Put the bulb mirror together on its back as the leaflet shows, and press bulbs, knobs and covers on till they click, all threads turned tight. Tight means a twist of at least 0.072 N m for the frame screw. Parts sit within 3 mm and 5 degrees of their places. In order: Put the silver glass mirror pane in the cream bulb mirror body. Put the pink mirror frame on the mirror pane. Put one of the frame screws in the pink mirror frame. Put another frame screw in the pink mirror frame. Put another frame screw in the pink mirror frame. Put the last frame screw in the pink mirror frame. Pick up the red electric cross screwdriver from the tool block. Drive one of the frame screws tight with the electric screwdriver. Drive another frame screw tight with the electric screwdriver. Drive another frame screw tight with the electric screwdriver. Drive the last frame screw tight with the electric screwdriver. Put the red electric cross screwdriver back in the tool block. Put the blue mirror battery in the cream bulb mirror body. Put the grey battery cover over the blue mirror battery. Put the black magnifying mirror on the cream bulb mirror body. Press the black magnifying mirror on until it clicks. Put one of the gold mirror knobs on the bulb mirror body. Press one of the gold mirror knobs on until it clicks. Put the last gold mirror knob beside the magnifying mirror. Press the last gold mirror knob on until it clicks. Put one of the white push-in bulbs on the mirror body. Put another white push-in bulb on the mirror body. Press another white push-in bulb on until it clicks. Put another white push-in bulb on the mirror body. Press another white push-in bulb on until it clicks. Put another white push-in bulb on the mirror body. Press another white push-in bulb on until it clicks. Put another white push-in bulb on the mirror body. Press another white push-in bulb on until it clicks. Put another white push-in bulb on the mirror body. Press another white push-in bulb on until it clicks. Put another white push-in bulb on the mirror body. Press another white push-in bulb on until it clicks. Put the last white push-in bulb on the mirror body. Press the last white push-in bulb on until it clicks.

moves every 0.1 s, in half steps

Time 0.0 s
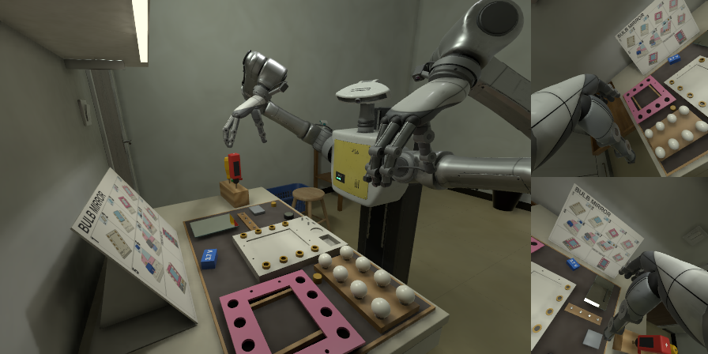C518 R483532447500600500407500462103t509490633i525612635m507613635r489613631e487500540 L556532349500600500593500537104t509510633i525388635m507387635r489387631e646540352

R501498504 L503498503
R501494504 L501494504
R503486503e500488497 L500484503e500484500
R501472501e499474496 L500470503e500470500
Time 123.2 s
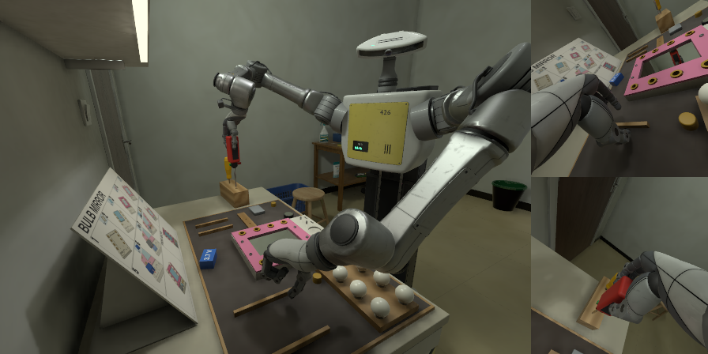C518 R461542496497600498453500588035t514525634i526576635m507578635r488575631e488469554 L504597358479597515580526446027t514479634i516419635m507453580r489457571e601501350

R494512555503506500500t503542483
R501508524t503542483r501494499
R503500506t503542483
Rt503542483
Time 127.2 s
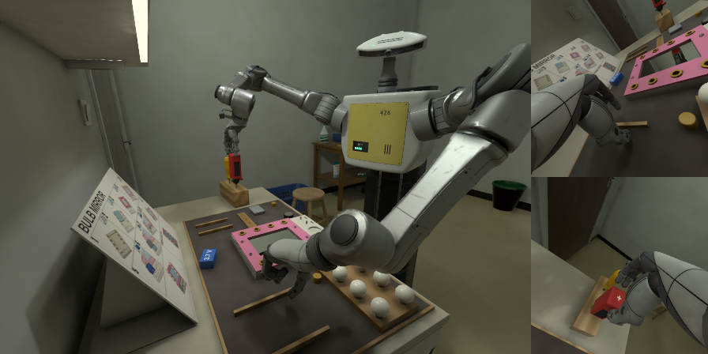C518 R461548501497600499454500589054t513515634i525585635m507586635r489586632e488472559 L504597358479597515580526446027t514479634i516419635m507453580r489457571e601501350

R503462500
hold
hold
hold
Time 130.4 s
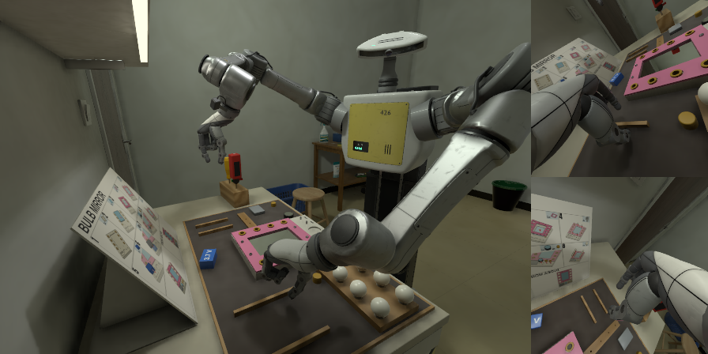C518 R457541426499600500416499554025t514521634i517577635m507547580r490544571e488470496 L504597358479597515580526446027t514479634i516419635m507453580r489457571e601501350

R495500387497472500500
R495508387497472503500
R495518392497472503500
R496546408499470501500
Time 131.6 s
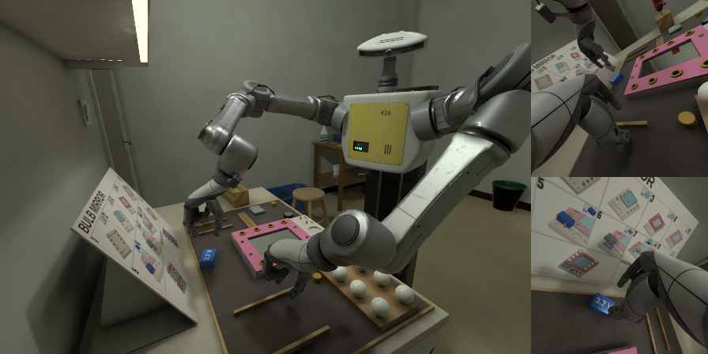C518 R456583391500600500400500500026t514521634i517580636m507547581r489544571e489500472 L504597358479597515580526446027t514479634i516419635m507453580r489457571e601501350

R500564506
R500532506
hold
hold
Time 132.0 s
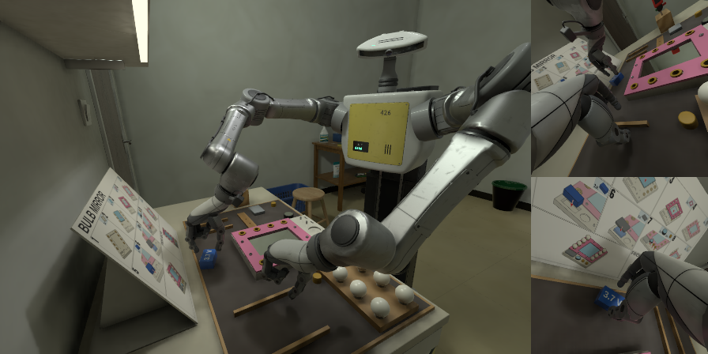C518 R455594391500600501400500496026t514521634i517580636m507547581r489544571e489505471 L504597358479597515580526446027t514479634i516419635m507453580r489457571e601501350

R500498503
R500502503
R500512503
R498524504
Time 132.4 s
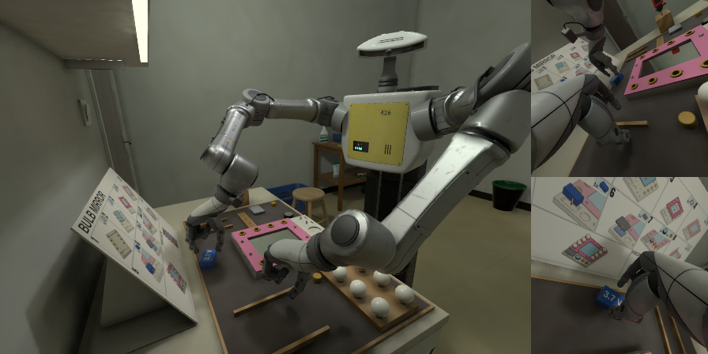C518 R455595391500600500400500496026t514521634i517580636m507547581r489544571e489506471 L504597358479597515580526446027t514479634i516419635m507453580r489457571e601501350

R498526504
R500522503
R501512501
hold
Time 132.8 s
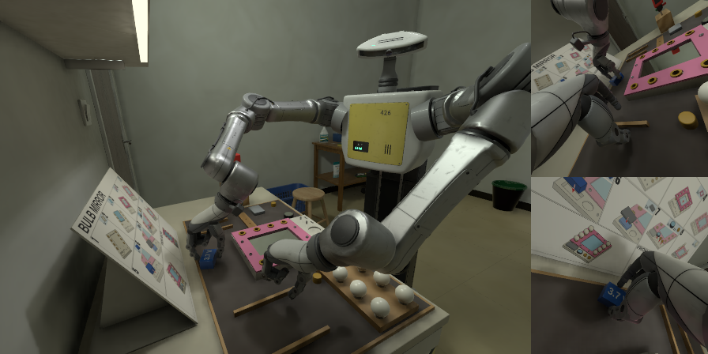C518 R455600391500600501400500496026t514521634i517580636m507547581r489544571e489509470 L504597358479597515580526446027t514479634i516419635m507453580r489457571e601501350

hold
R501498504t500502500i499498500
Rt501506500i500495500
Ri500495500
Rt500501500i500494500
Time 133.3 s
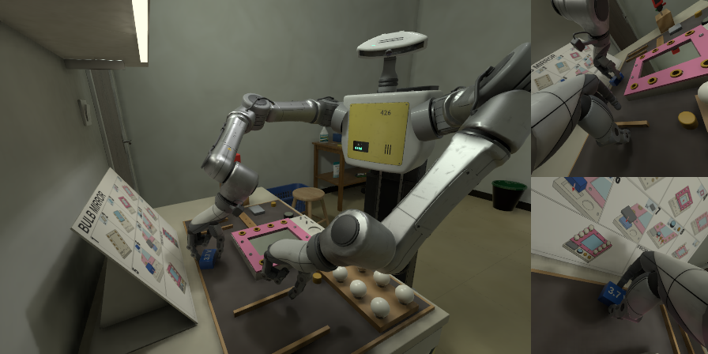C518 R455601392500600500400500496020t514525634i517576636m507547581r489544571e489509470 L504597358479597515580526446027t514479634i516419635m507453580r489457571e601501350

Rt500504499i500495499m500500499
Rt501516496i502484496m500500497r500500498
Rt503528491i504473490m500500496r500500497
Rt503529490i504472489r500500497
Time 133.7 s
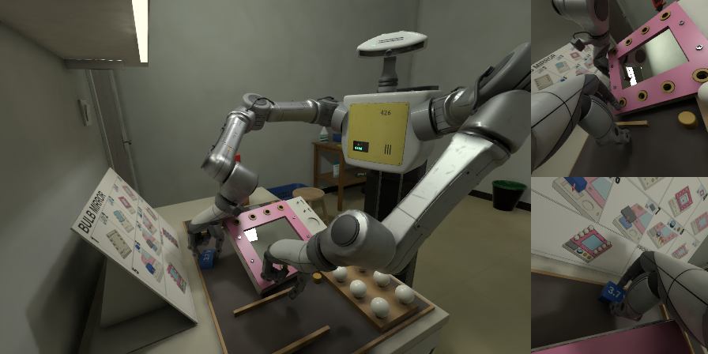C518 R455601392500600500400500496013t515530633i517570634m507547577r489544569e489509470 L504597358479597515580526446027t514479634i516419635m507453581r489457571e601501350

R501494501t502527491i503475490m500500497r500500497
R501478501t502525492i503476492m500500497r500500497
R503460503t502524493i504478493m500500497r500500497
R508446506t501521494i503481494m500500497r500501497
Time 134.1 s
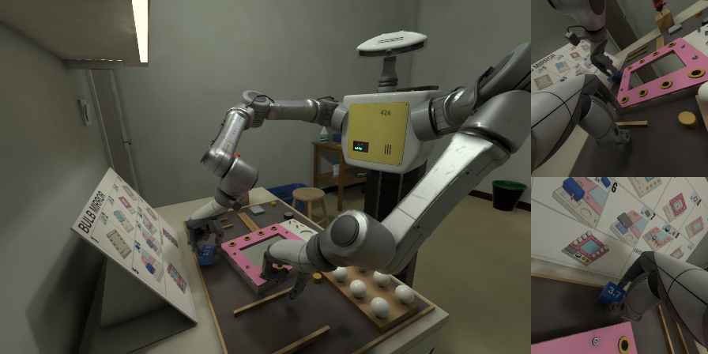C518 R455596391500600500400500496014t515529634i516572635m507547574r489544565e489506471 L504597358479597515580526446027t514479634i516419635m507453581r489457571e601501350

R521444508t501516496i503485496m500500497r500501497
R556456513500496500500t501512497i502488497m500500497r500501497
R590470520499490499500t500510498i501491498m500500497r500501497e504454507
R610484523500486500500t500509498i500492498m500501497
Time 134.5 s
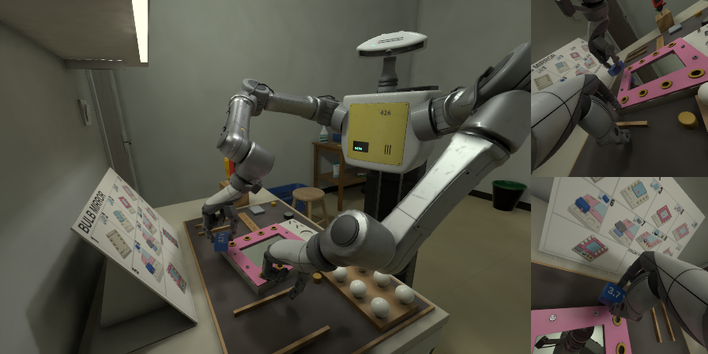C518 R468588394500600499400500491017t515526634i516573635m507547570r489545561e489497474 L504597358479597515580526446027t514479634i516419635m507453581r489457571e601501350

R614492525501484499500t501510498i501491498r500501498
R612498524501484499500t501512497i502489497r500501499
R612500524501484499500t501513497i502487497m500501499
R612500524501484499500t501515496i502486496
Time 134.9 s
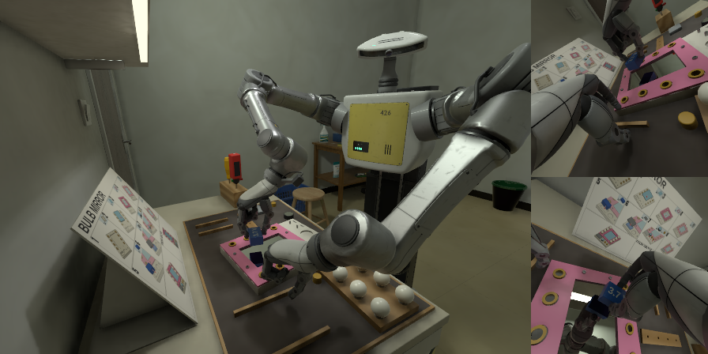C518 R488588398499600499402499481018t515527634i517574635m507548568r489546560e491490473 L504597358479597515580526446027t514479634i516419635m507453581r489457571e601501350

R615498524501484499500t501518495i502483495
R615498524501484499500t501519495i502482495
R617498525501484499500t501520495i502480494
R617500525501484499500t501521495i503480494
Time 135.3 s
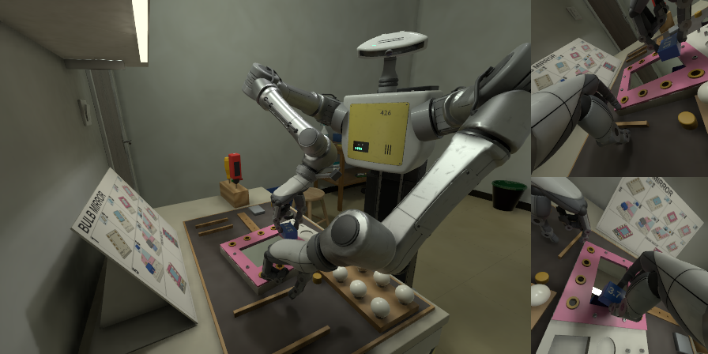C518 R515588403500600499405499469018t515527634i516573635m507549568r489546560e496486468 L504597358479597515580526446027t514479634i516419635m507453581r489457571e601501350

R612500524501484499500t501520494
R612506524501482499500t501520495i503481495
R604514523501484499500t501519495i503482495
R577522518500490500500t501518495e535516459
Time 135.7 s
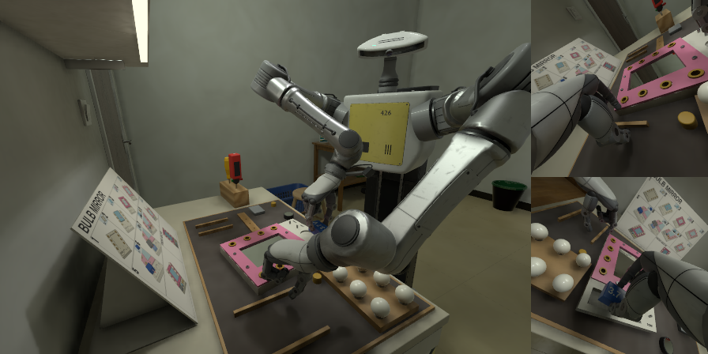C518 R535589407500600500409500459018t515527634i516574635m507549568r489546560e504486459 L504597358479597515580526446027t514479634i516419635m507453581r489457571e601501350

R546528511t501517495i503483495e525520468
R520520506t501517496i502483495
Rt501518496i502482495
R500498503t501520495i502480494
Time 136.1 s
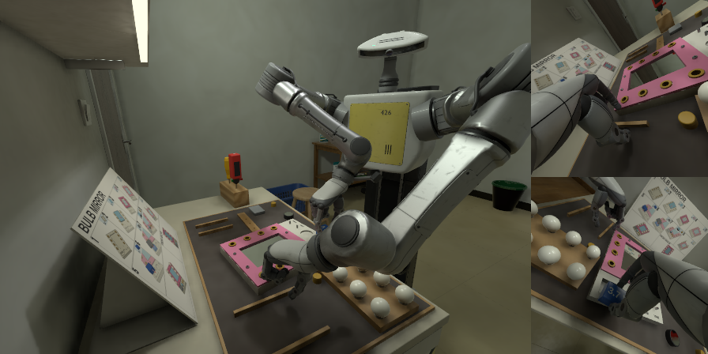C518 R540593408500600500409499458018t515527634i517573635m507549568r489546560e508488454 L504597358479597515580526446027t514479634i516419635m507453581r489457571e600501350

Rt501521494
Rt501520494
Rt501520495i502481495
Rt501519495
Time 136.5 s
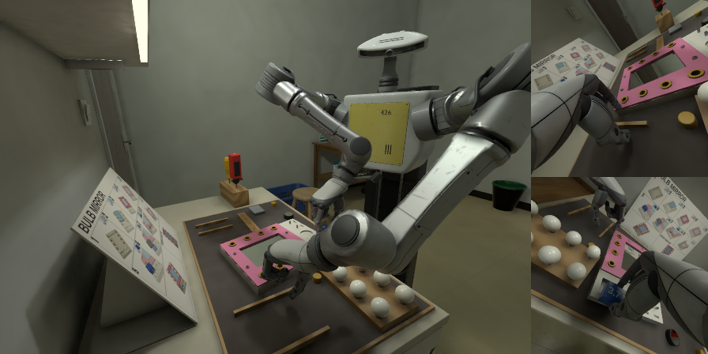C518 R541593408500600500409500458017t515527634i517573635m507549568r489546560e508488454 L504597358479597515580526446027t514479634i516419635m507453581r489457571e601501350

R498498504t501519495i502482495
Rt501518496
R498498504t501516496i502483495
Rt501516496i502484495
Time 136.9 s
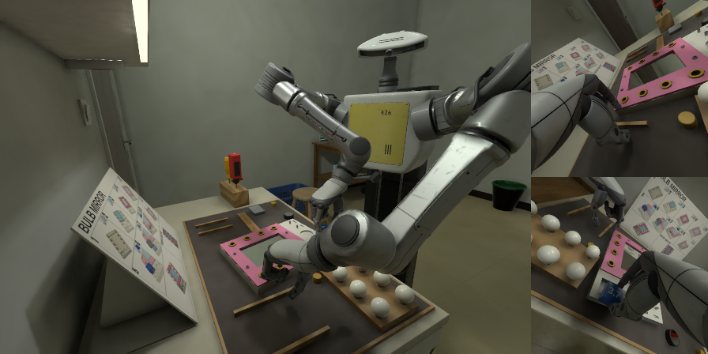C518 R540593408500600500409500458018t515527634i516573635m507549568r489546560e508488454 L504597358479597515580526446027t514479634i516419635m507453581r489457571e601501350

Rt501515496i502485496
R497498497501494501500t501515496i502486496
R489498488504486507500t501517496i502484496
R484496482504480510500t501518495i503483495
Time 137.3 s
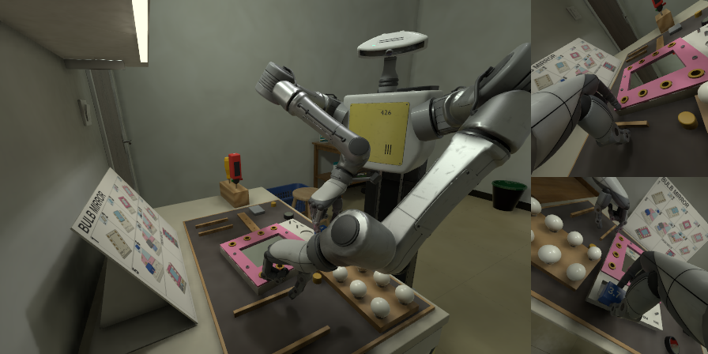C518 R539593406497600502412498452018t515527634i516573635m507549568r489546560e508488454 L504597358479597515580526446027t514479634i516419635m507453581r489457571e601501350

R482496481504478513500t501520495i503481495
R486500485502482511500t501520495
R495504494t501520495i502481494
R503504500t501520495
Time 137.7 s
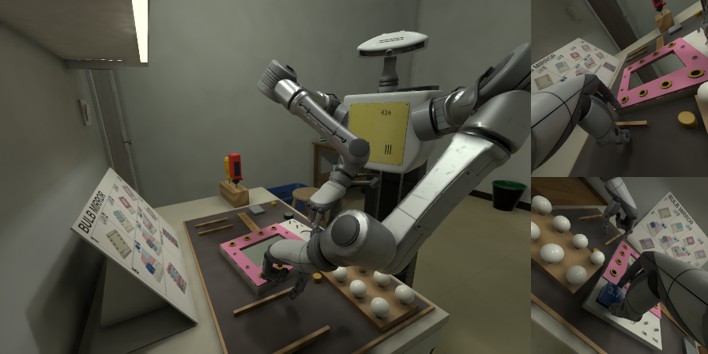C518 R536594404491600503418494443018t515527634i517573635m507549568r489546560e510487453 L504597358479597515580526446027t514479634i516419635m507453581r489457571e601501350

R508502503t501519495
R507504502499500496500t501519495i502482495
R500506503496500487500t501519495
R494508505496500484500t501519495
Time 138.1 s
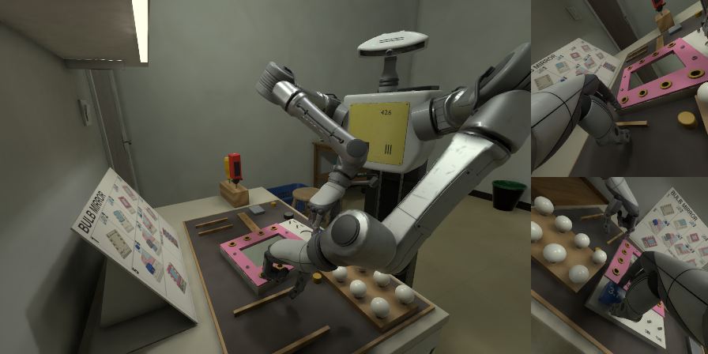C518 R537595404496600501418497443018t515527634i517573635m507549568r489546560e508488454 L504597358479597515580526446027t514479634i516419635m507453581r489457571e601501350

R493508504498500486500t501518495
Rt501518495i502482495
R499500501499500496500t501518495
Rt501518495
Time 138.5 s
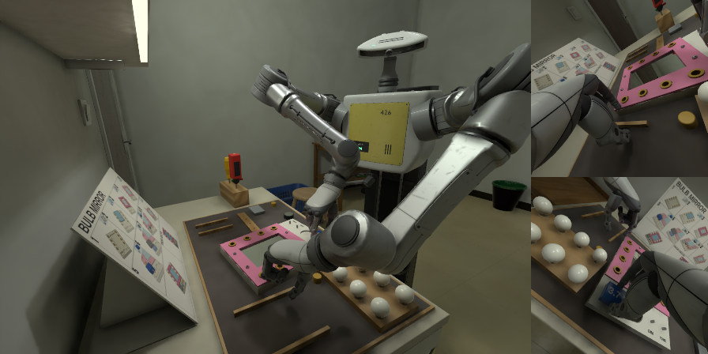C518 R536596404501600501418501443018t515527634i516573635m507549568r489546560e505489457 L504597358479597515580526446027t514479634i516419635m507453581r489457571e601501350

R500498503t501518495
Rt501518495i503483495
Rt501518495
Rt501518495
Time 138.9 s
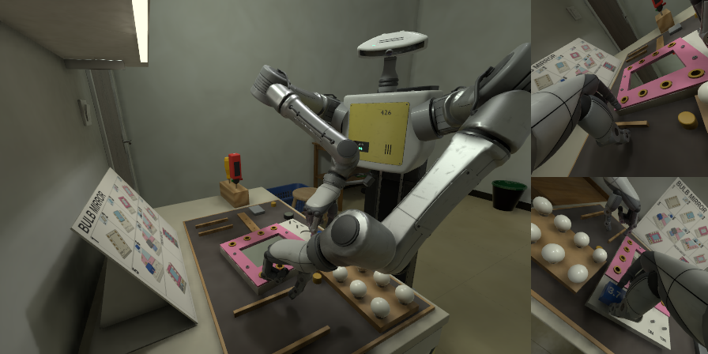C518 R536596404501600501418501443018t515527634i517573635m507549568r489546560e504489457 L504597358479597515580526446027t514479634i516419635m507453581r489457571e601501350

R500500503t501519495i503481495
R500506503t501520495i503481494
R501510501t500510498i501490498
Rt500499500i499500500
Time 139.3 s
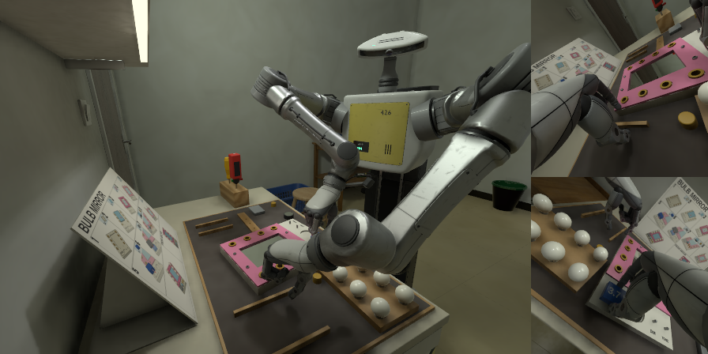C518 R536598404501600501418501443018t515526634i517573635m507549568r489546560e504490457 L504597358479597515580526446027t514479634i516419635m507453581r489457571e601501350

hold
Ri500501500
Rt500500499i500502500
hold
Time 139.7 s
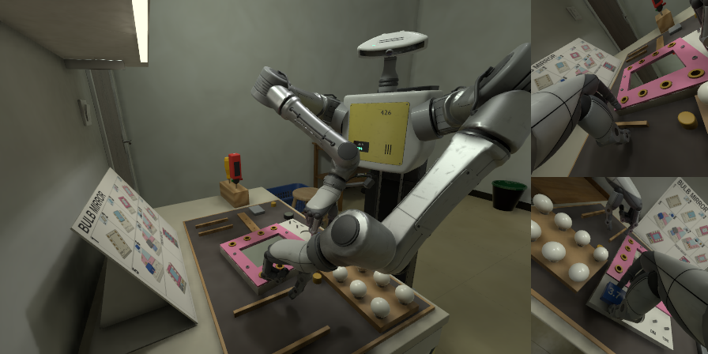C518 R536598404501600500418501443021t514524634i516574635m507549568r489546560e504491457 L504597358479597515580526446027t514479634i516419635m507453581r489457571e601501350

Rt500499500i500503500
Ri500503500
R500490503i501503500
R500472503i500503500
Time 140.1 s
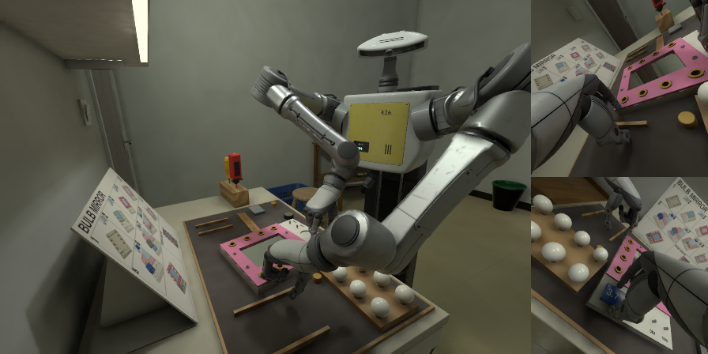C518 R536597404501600501418501443023t514523634i517577635m507549568r489546560e504490457 L504597358479597515580526446027t514479634i516419635m507453581r489457571e601501350

R494464511t500497500i500505500m500499504r500499503
R484468526t499494500i499507500m500499506r500499506
R466480548m500500506r500499506
R450488569500504500500m500500507r500499506
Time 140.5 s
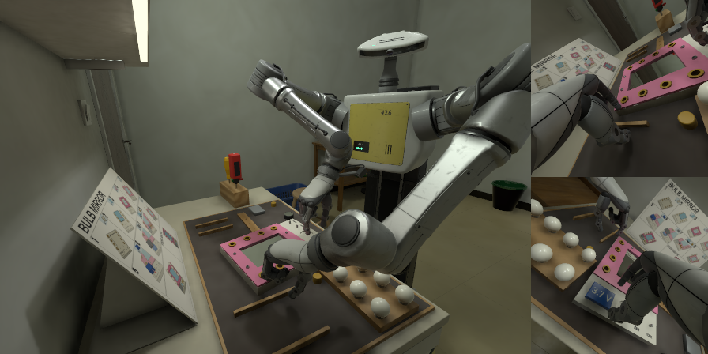C518 R531591410501600500418501443032t513518634i516584635m507548574r489545566e501485463 L504597358479597515580526446027t514479634i516419635m507453581r489457571e601501350

R438494583500506500500m500500506r500499505
R435498588500506500500m500499505r500499504e452484572
R435500588501506501500
R435500588501506501500r500499501
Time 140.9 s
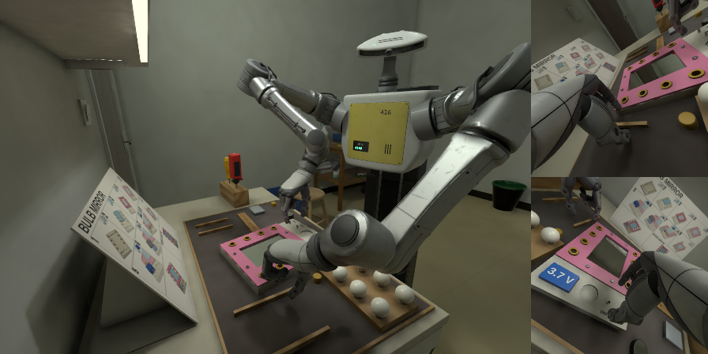C518 R518591428501600500415501447032t513517634i516584635m507547580r489544571e491481478 L504597358479597515580526446027t514479634i516419635m507453581r489457571e601501350

R435500588501506501500
R436498587501506501500
R436498587501506501500e469488595
R436500587500506500500e474488598
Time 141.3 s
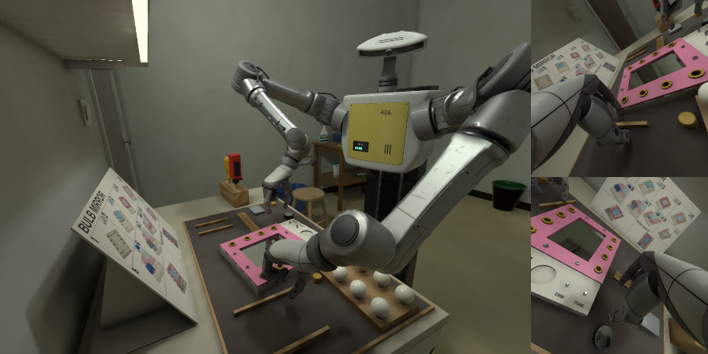C518 R504591445501600500413501450032t513517634i516584635m507547580r489543571e483479497 L504597358479597515580526446027t514479634i516419635m507453581r489457571e601501350

R435500586500506500500
R433500587501508501500
R436506587501508501500
R439514584501506501500e489516614
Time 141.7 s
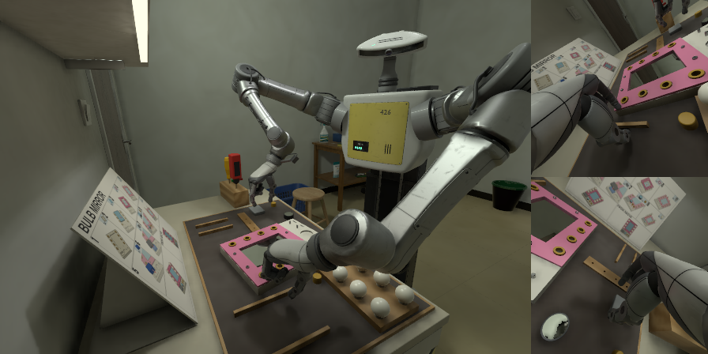C518 R492591461501600500411501454032t513517634i516584635m507547580r489543571e479478520 L504597358479597515580526446027t514479634i516419635m507453581r489457571e601501350

R450526569501504501500e488534596
R469534543
R488528519
R498514504
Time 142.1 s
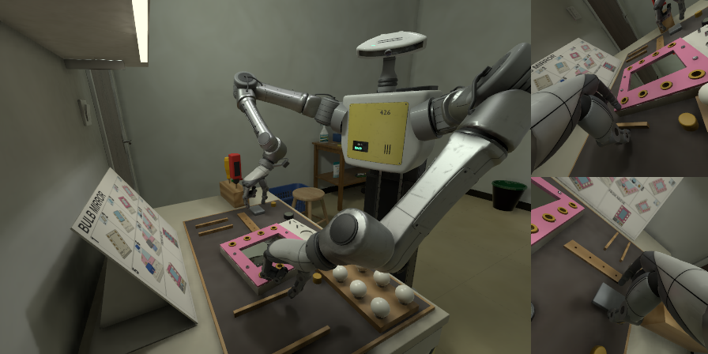C518 R484598471501600500410501456032t513517634i516584635m507547580r489543571e477484534 L504597358479597514580526446027t514479634i516419635m507453581r489457571e601501350

hold
hold
hold
R501498501
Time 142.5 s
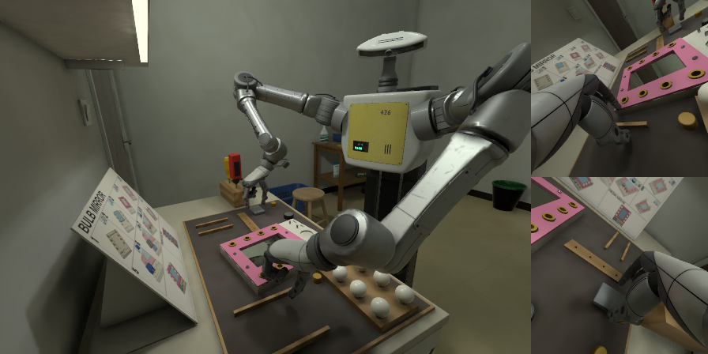C518 R484598471500600500410500456032t513517634i516584635m507547580r489543571e477484533 L504597358479597515580526446027t514479634i516419635m507453581r489457571e601501350

R501500501
R503508500
R503518500
R503524500
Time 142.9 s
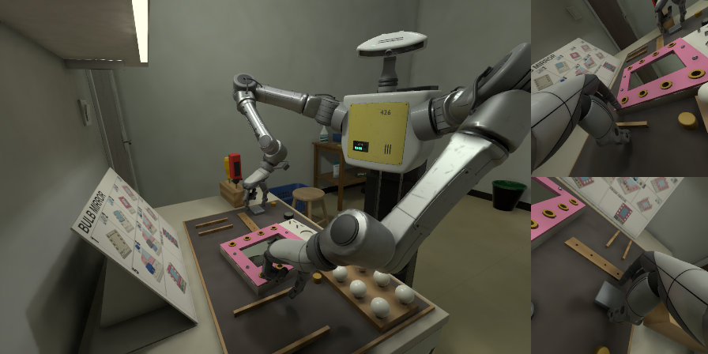C518 R485600471500600501410500456032t513517634i516584635m507547580r489543571e476486532 L504597358479597515580526446027t514479634i516419635m507453581r489457571e601501350

R503522500
R503512500
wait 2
Rt500501500i500499500
Rt501504500i500495500
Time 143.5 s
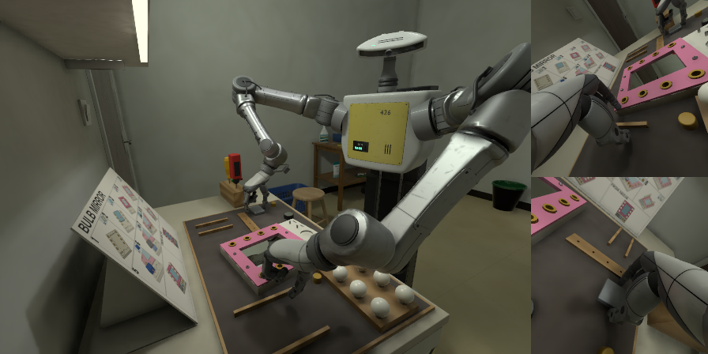C518 R485603471500600500410500456032t513517634i516584635m507547580r489543571e475488531 L504597358479597515580526446027t514479634i516419635m507453581r489457571e601501350

hold
Rt500504500i500495500
Rt500503500i500496500
Rt501514498i502486498m500500499r500500499
Rt502530492i504471491m500500497r500500497
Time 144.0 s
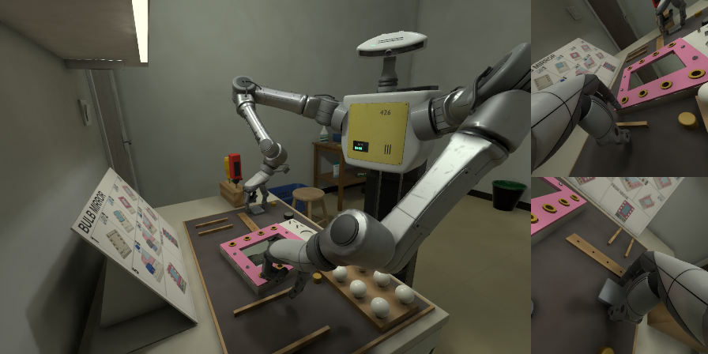C518 R485603471500600500410500456027t514520634i516580635m507547580r489543571e475488531 L504597358479597515580526446027t514479634i516419635m507453581r489457571e601501350

Rt504540486i506461485m500500496
R501496501t503536488i504465487r500500497
R501480501t503534489i505467488m500500497r500500497
R503460500t502530491i505471491m500500497r500500497
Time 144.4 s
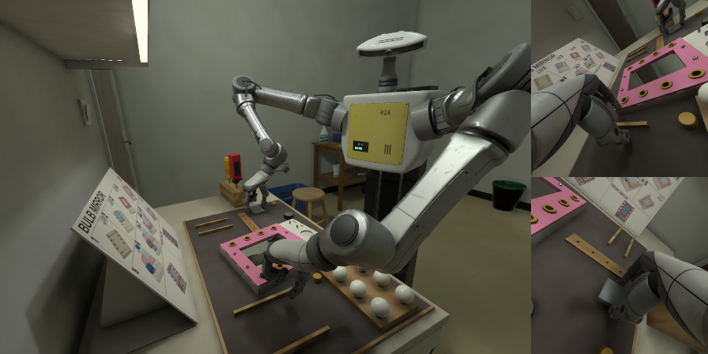C518 R485602471500600501410500456023t514522634i515578635m507547575r489543567e476487532 L504597358479597515580526446027t514479634i516419635m507453581r489457571e601501350

R506448495t502525494i505475494m500500497r500501497
R513450485t501520495i504480495m500500497r500501497e511464498
R534460457t500517496i502483496m500500497r500501497e506474451
R553474431500496500500t501514497i501485497m500500497r500501497e503486410
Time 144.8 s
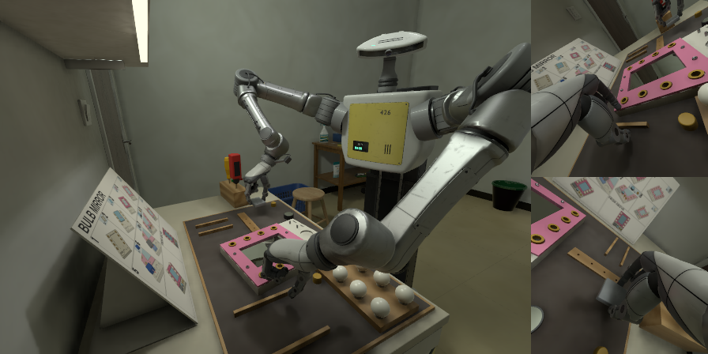C518 R488592467500600500410500456024t514522634i517579635m507547571r489544563e478481530 L504597358479597514580526446027t514479634i516419635m507453581r489457571e601501350

R566486416500494500500t501514498m500501497e502498385
R568494415500494500500t501517497i502482496r500501498e508506380
R569498416500494500500t501520496i502481495r500502499e512510384
R568498415499494499500t501521495i502481495m500501499e519514392
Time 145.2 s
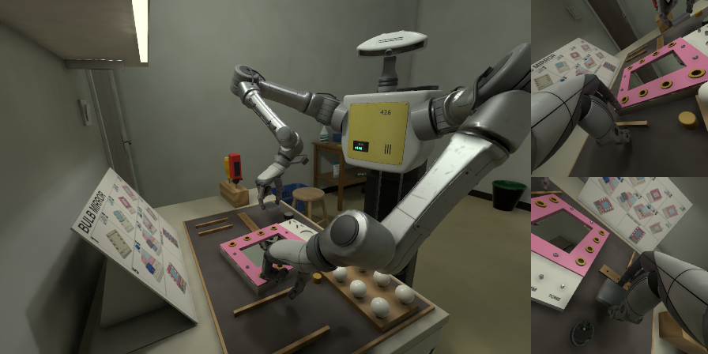C518 R501591449500600500412500452025t514521634i517578635m507548568r489546560e480481506 L504597358479597515580526446027t514479634i516419635m507453581r489457571e601501350

R568498417499494499500t501520496e525514398
R565498417499494499500t501521495e532514402
R566500416499492501500t501521495i502480495
R566498416499492501500t501521495
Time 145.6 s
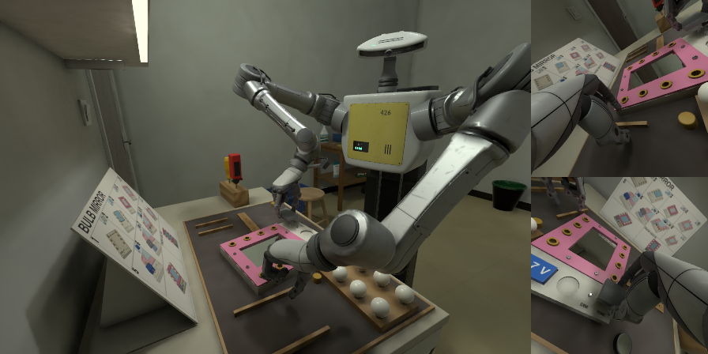C518 R515591431500600500414500448025t514522634i517578635m507549568r489547560e486483485 L504597358479597515580526446027t514479634i516419635m507453581r489457571e601501350

R566498416499494499500t501521495
R566498416499494499500t501521495
R565500417499494499500t501521495
R563502421497494500500t501521495
